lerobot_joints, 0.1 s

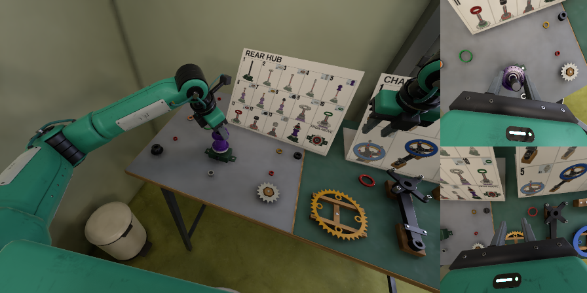R joints 79 57 -62 114 -106 100 58, 584 -303 218, 33 -4 -94, -10 -100 1, 33. L joints 65 37 -59 110 -111 88 16, 599 111 125, 26 -29 -92, -74 -67 0, 45. Torso joints 683. Base. Camera 134 16 559, 67 14 -73, 20 -98 0
{"right_j1.pos": 78.9, "right_j2.pos": 56.6, "right_j3.pos": -62.0, "right_j4.pos": 114.4, "right_j5.pos": -105.6, "right_j6.pos": 100.0, "right_j7.pos": 57.6, "right_grip.pos": 30, "left_j1.pos": 64.8, "left_j2.pos": 37.3, "left_j3.pos": -59.2, "left_j4.pos": 109.7, "left_j5.pos": -111.1, "left_j6.pos": 87.8, "left_j7.pos": 15.8, "left_grip.pos": 41, "t1.pos": 682.9, "forward.pos": 0.0, "left.pos": 0.0, "turn_left.pos": 0.0}

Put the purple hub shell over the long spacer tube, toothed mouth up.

{"right_j1.pos": 78.9, "right_j2.pos": 56.6, "right_j3.pos": -62.0, "right_j4.pos": 114.4, "right_j5.pos": -105.6, "right_j6.pos": 100.0, "right_j7.pos": 57.6, "right_grip.pos": 30, "left_j1.pos": 64.8, "left_j2.pos": 37.3, "left_j3.pos": -59.3, "left_j4.pos": 109.6, "left_j5.pos": -111.1, "left_j6.pos": 87.7, "left_j7.pos": 15.7, "left_grip.pos": 54, "t1.pos": 682.8, "forward.pos": 0.0, "left.pos": 0.1, "turn_left.pos": 0.0}
